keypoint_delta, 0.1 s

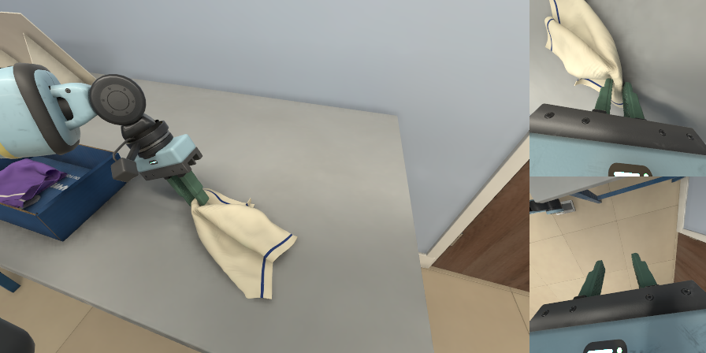R 369 229 118, 0 100 1, 31 -1 95, 46. L -131 346 320, 41 90 -13, -86 43 28, 18. Base. Head 18 42. Camera 380, 0 67 74, 100 0 0

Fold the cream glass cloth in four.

R500500500 L500499500496502501504498499 B500500500 E500500
